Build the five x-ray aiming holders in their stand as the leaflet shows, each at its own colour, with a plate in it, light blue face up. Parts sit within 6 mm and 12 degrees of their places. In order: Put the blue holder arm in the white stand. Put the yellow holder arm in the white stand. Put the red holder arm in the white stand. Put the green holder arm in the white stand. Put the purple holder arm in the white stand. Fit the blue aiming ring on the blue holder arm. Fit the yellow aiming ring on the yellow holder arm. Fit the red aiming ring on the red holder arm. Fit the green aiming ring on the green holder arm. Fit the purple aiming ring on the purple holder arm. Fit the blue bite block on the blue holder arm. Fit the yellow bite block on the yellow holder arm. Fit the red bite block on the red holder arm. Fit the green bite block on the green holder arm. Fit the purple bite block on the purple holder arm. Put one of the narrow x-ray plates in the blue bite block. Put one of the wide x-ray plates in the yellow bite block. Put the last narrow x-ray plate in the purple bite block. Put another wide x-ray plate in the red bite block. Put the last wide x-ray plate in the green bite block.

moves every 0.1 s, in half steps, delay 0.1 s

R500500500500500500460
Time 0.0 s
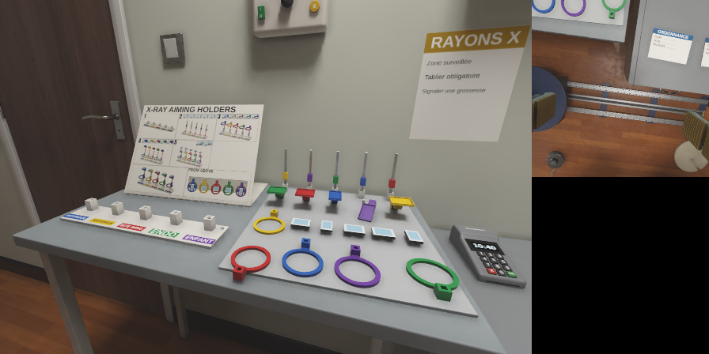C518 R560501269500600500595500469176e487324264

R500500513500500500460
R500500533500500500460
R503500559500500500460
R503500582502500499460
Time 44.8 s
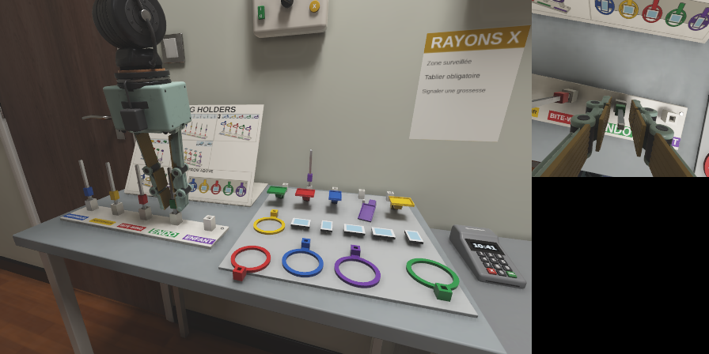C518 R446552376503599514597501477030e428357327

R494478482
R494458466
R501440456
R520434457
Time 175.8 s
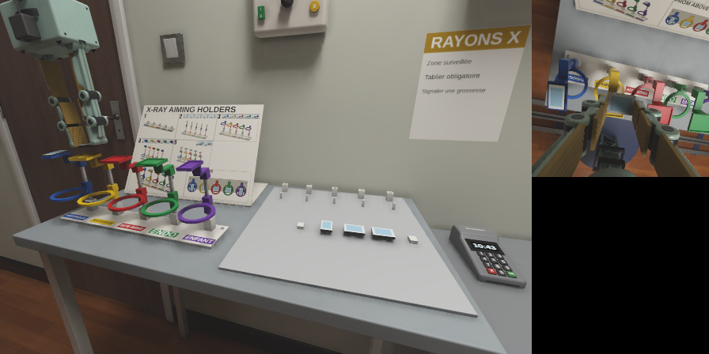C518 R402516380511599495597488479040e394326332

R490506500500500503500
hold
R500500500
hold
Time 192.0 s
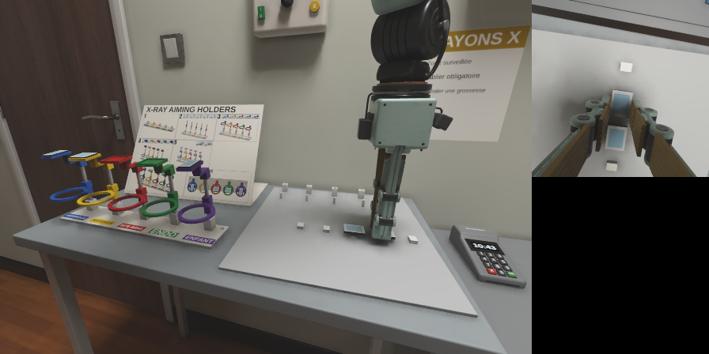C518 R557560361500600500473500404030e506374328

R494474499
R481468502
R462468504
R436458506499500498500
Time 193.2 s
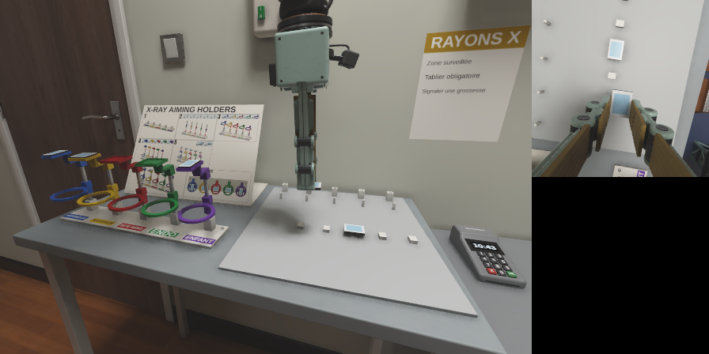C518 R514532365506600499475501403030e467342327

R402452510
R399454510497498502500
R398458508498498501500
R396464510497498502500
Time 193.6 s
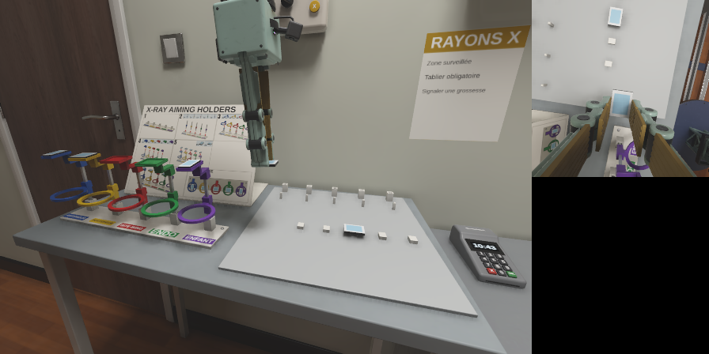C518 R489521368509600497476500403030e448333325

R395470511497498502500
R393480512
R392486511497500502500
R392492511
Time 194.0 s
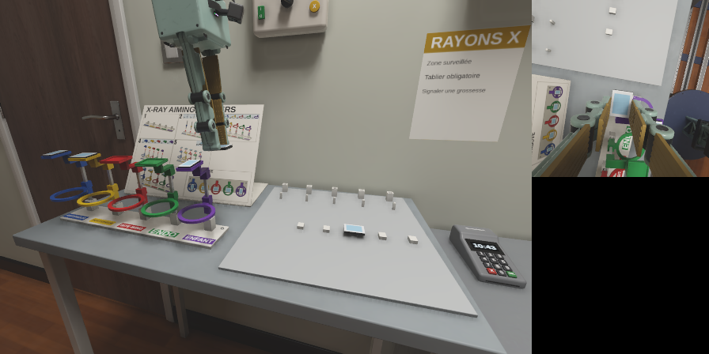C518 R468516370511599496477499403030e431327325

R389498510498498504500
R389504510500498503500
R389508510
R396510510498500504500
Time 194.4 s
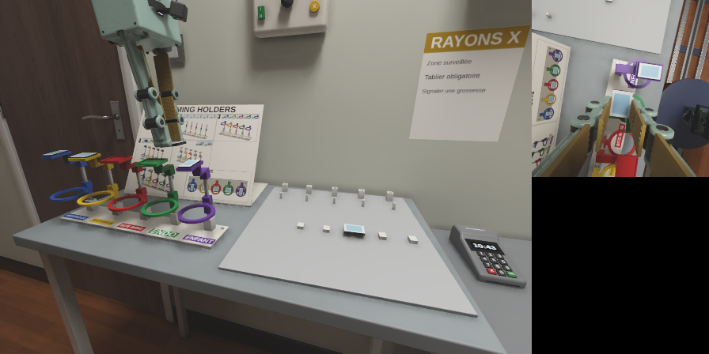C518 R444515373513599495477498403030e416326327

R409510510
R425510508
R440506504499498506500
R458504505
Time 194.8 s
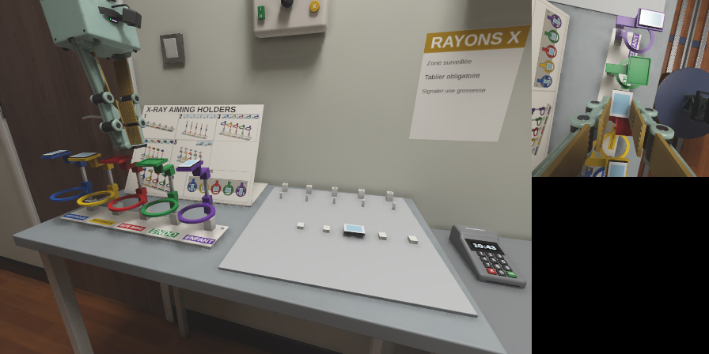C518 R425517375513599494478497403030e406326330

R475504504500500503500
R490504503
hold
hold
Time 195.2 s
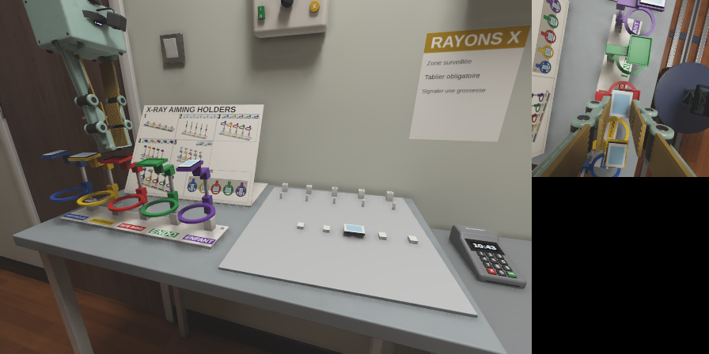C518 R420517375512599494478497402030e405326331

R499504493
R498508484501500502500
R498508484
R499508488
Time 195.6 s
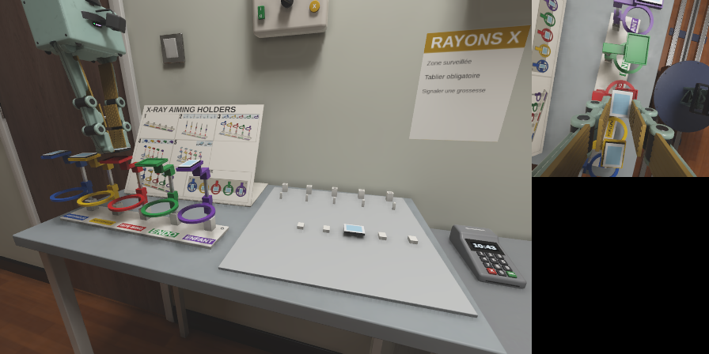C518 R420519373511599495478498402030e405326331

R498510494
R500508500
R498504501
R498502501
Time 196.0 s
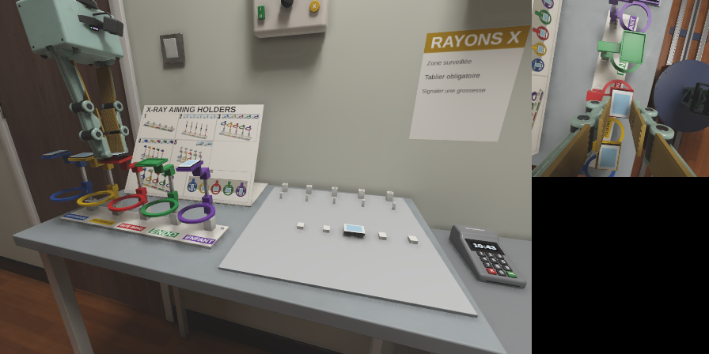C518 R420520372511599495478497402030e405327332

R498502501504498502500
R500502500508498504500
R500502497512500506500
R500502497513500507514
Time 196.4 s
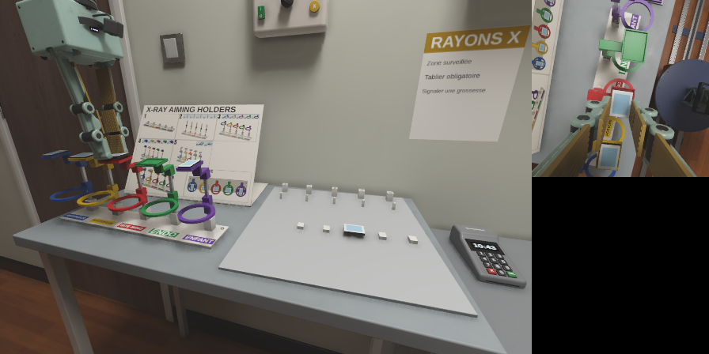C518 R420521372509600500479502402030e407326331

R500502497509498505500
R502500499
hold
hold
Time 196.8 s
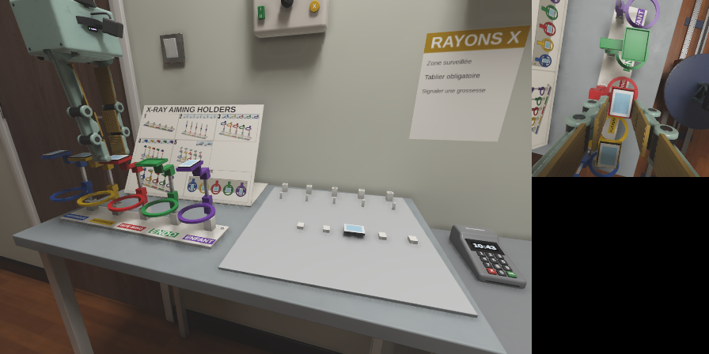C518 R420521372506600504480506402044e408326329

hold
hold
hold
R514486495500496500500
R530470487500492500513
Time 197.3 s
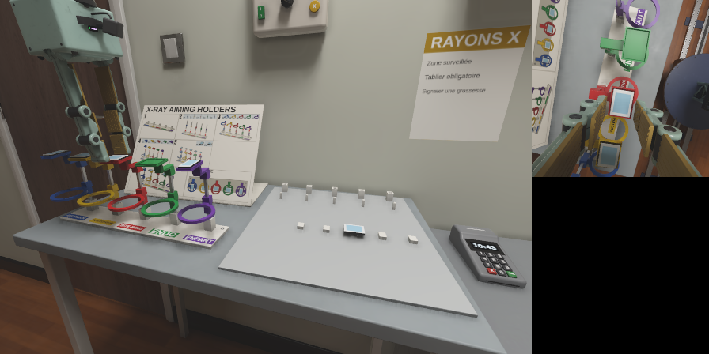C518 R422519371506600504482505402044e409325328

R553456477498486501500
R570452473497478500500
R589456471497472500500
R599468474496468498500
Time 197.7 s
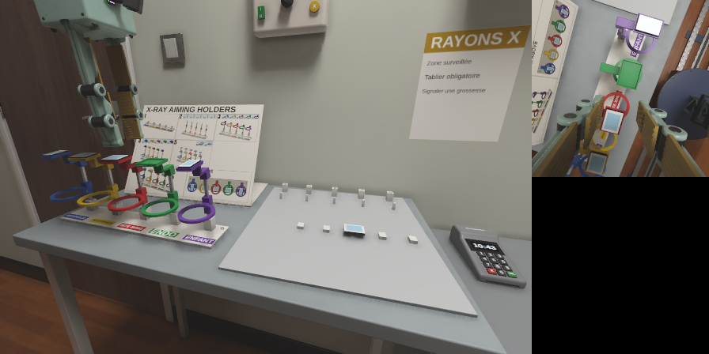C518 R438509365504600505500505400057e416319313

R604488480495466496500
R603504486495464496500
R601520493495464496500
R599534497495464494500
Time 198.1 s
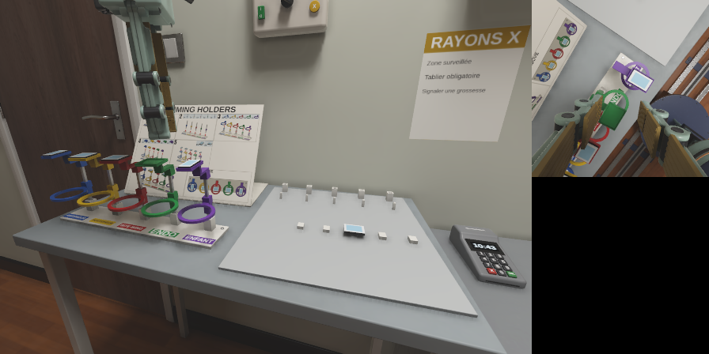C518 R458510363502600504524504403057e429321312

R597544498495464494500
R597548501496464495500
R595550502496464495500
R594550500498464494500
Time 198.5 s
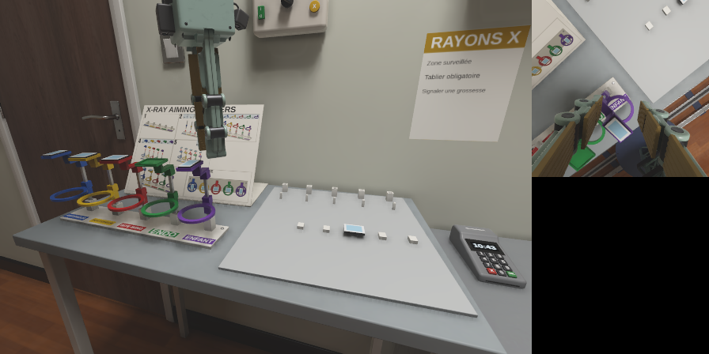C518 R481521363500600502553502415057e446329320

R597550501498464494500
R597550501499464496500
R595550502499464496500
R594550500499464496500
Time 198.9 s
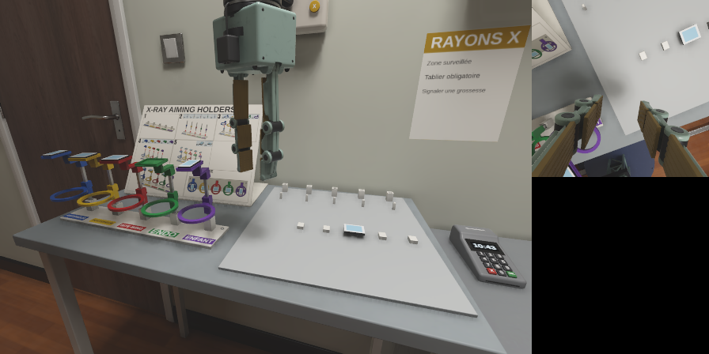C518 R502532363499600502575502434057e464340325

R597550501499464496500
R600552501499464496500
R600550501499466496500
R598550500499468496500
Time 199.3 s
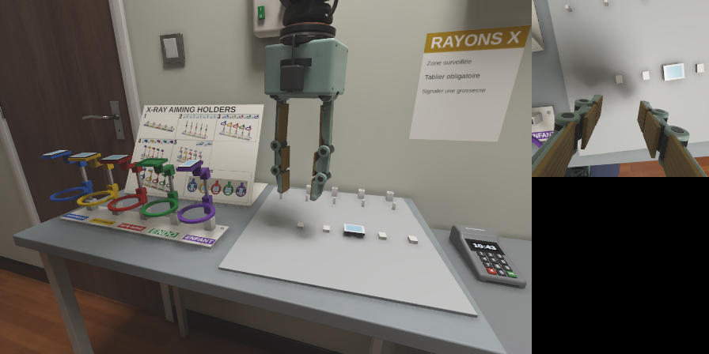C518 R521541363498600501588502453057e481352328

R593544499499472496500
R583540499499478496500
R569532497501484494500
R554524498501488494500
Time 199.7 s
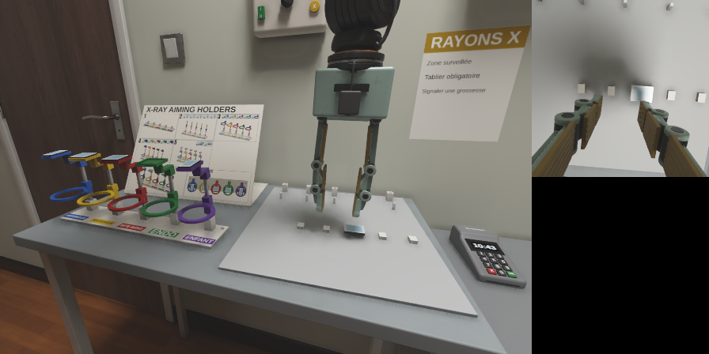C518 R540550363498600500596502471057e494362328

R536516497501492494500
R523510500
R512504499500498497500
hold
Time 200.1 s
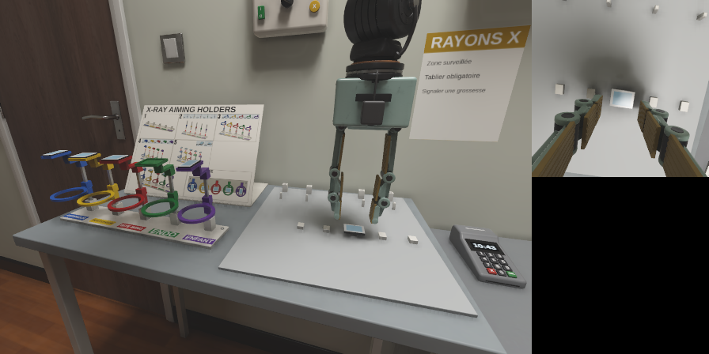C518 R545552362499600500596501474057e497365328

hold
hold
R498514501
R498526501
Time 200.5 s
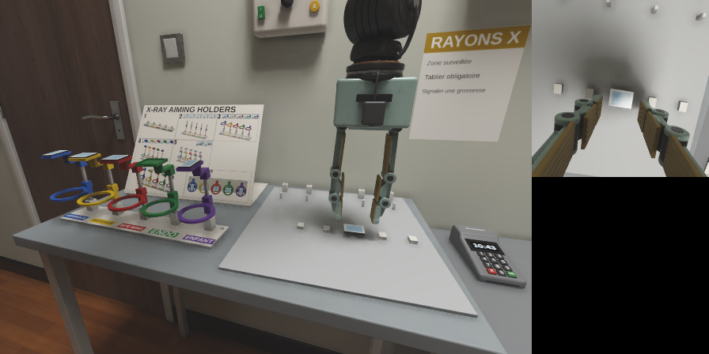C518 R544553362499600500597501474057e498366328

R501532502
R500526500
R500520500
R500514500
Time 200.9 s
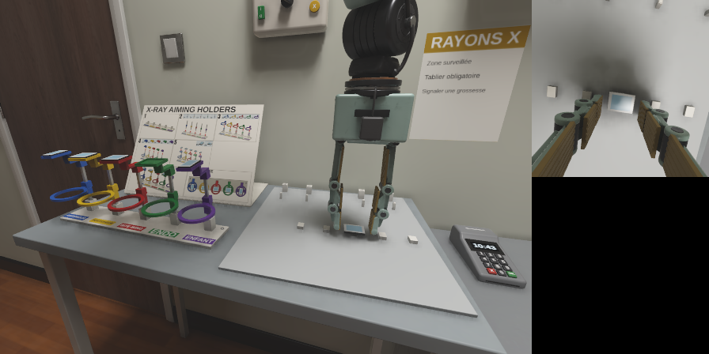C518 R545559363499600500597501474057e500370331

R500506500
hold
hold
R500500500500500500460
R500500500500500500460
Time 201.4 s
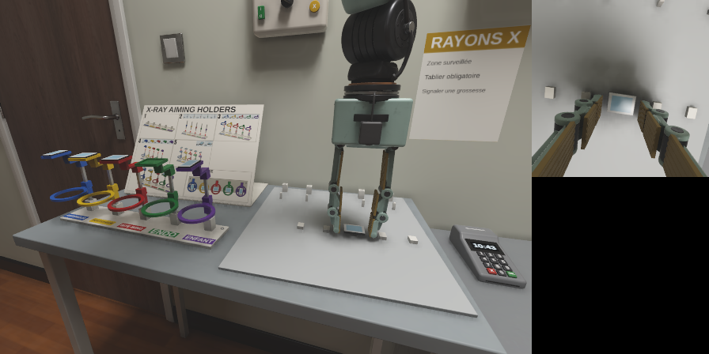C518 R544560363499600500597501474057e501370331

R500500500500500500460
R500500500500500500460
R500500500500502500490
R500500500500502500490
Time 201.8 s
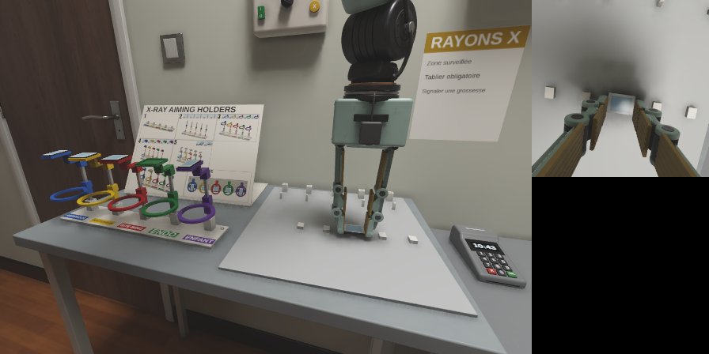C518 R544560363499600500596501473040e501370331

R500500500500500500490
hold
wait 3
R498488501
R496476501
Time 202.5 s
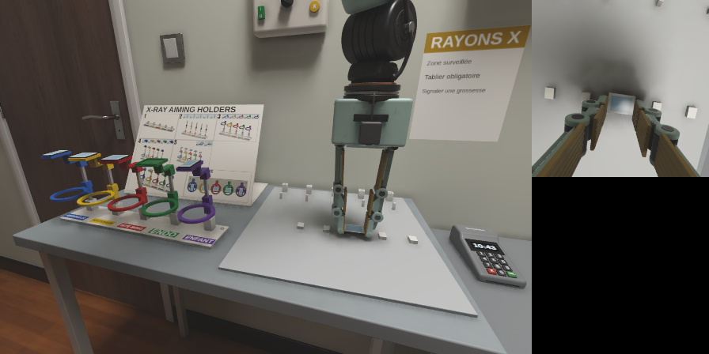C518 R544559363500600500596501473040e500370330

R484468499
R470466500
R448454502
R430444501497498500500
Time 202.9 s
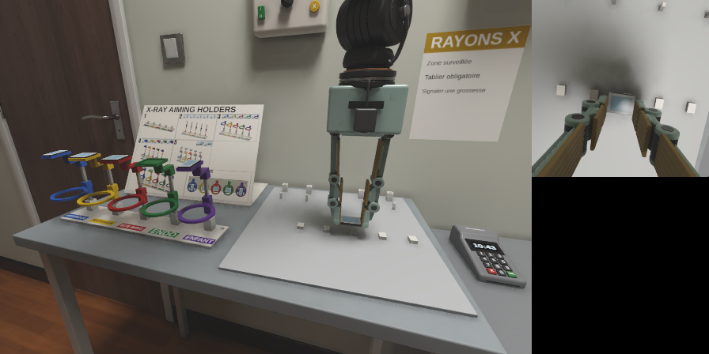C518 R538551363500600501596500473040e493362329

R421440503496498498500
R417440504497498500500
R414440503497498500500
R413438502496498501500
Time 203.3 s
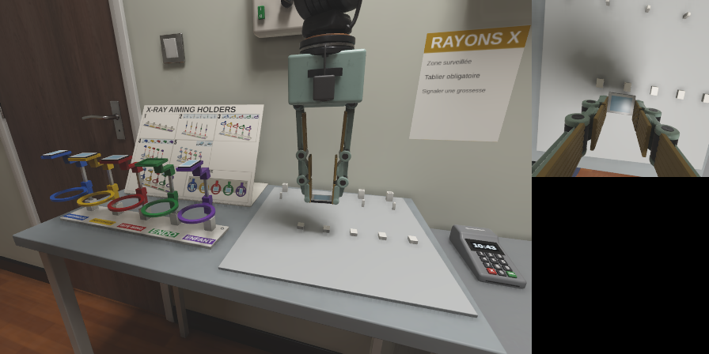C518 R520537364504600500597496475040e476348328

R414440503496498501500
R414442503497498502500
R411446503497498502500
R408452503497498502500
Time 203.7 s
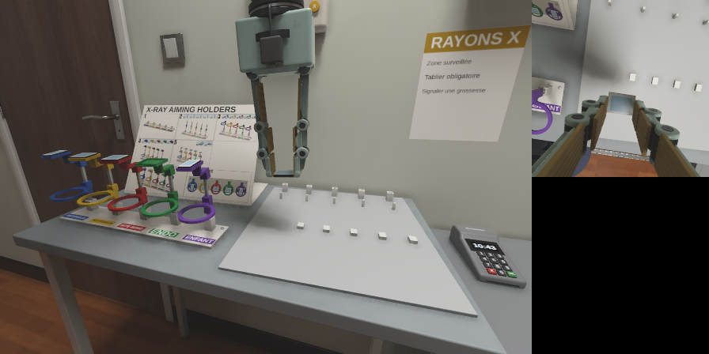C518 R503526364506600499597494476040e457336324

R406460502496498501500
R403466502
R398474503497498502500
R396482503498498501500
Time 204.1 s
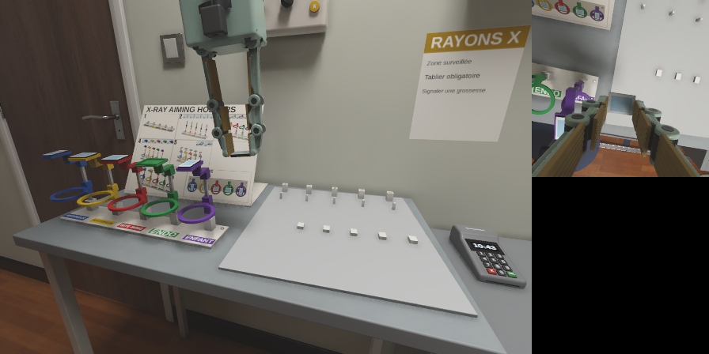C518 R482517365508600497597491478040e440328322

R394492504498498501500
R396498503
R407504504498500504500
R418508503498498504500
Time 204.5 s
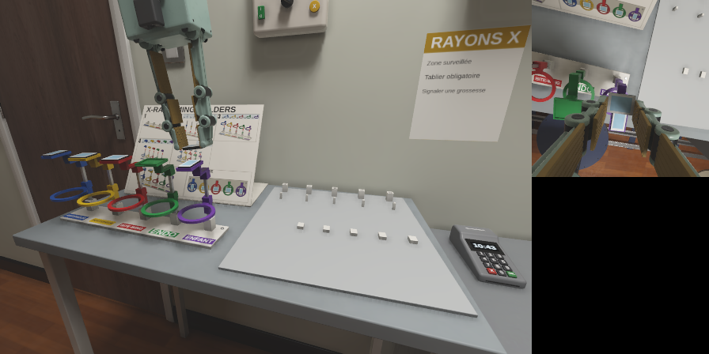C518 R456515366511599496597488479040e426325323

R433510501
R447508500498500504500
R463506501
R478506502
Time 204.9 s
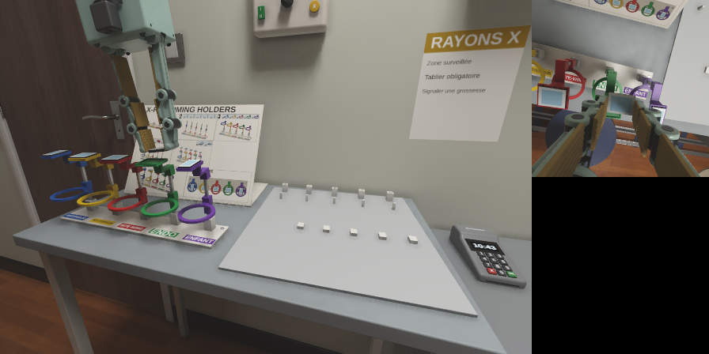C518 R444517367511599495597488480040e420325325

R490504500
hold
R500500500
hold
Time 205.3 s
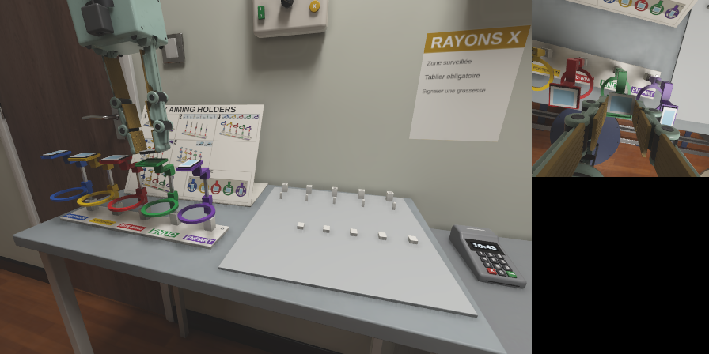C518 R443517367510599495597489480040e420325326

hold
R498504491
R498508484
R498510484
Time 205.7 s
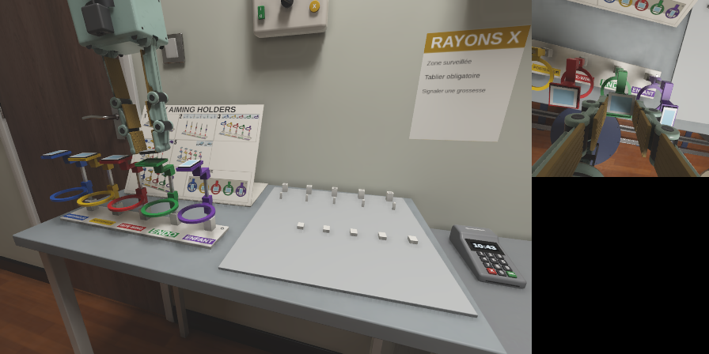C518 R443518365510599495597489480040e420325326

R499508488
R499510493
R500510497499502498500
R501506502
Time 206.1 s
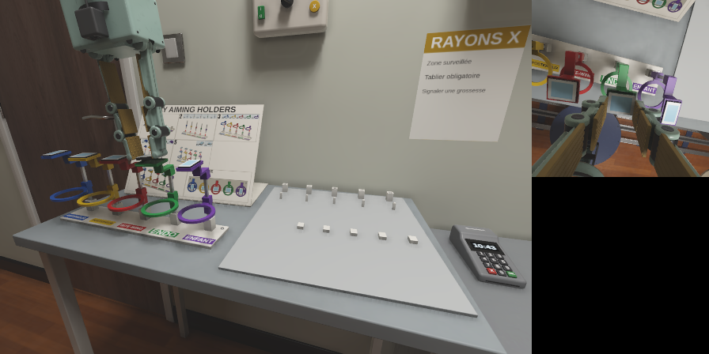C518 R443520363510599495597489480040e420326327

R498502501500500500500
R498500501504498502500
R498502501509498505500
R499504498513500507500
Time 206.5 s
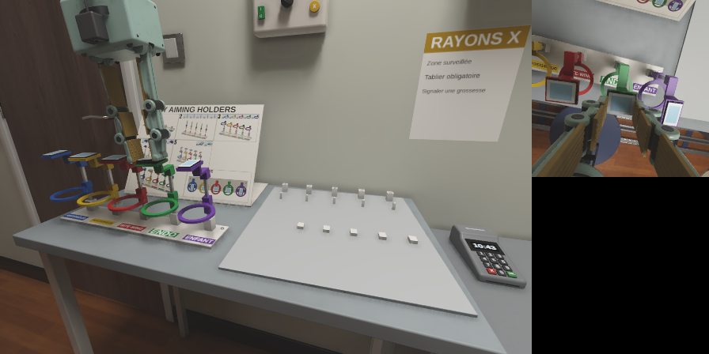C518 R442521363509599496597490480040e421326327

R502504496515500506514
hold
R502500499504500502500
hold
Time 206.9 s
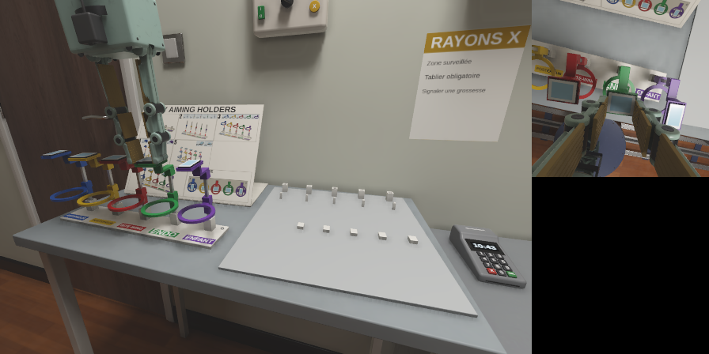C518 R443521363506600505598495479054e423325324

R500500500
hold
hold
hold
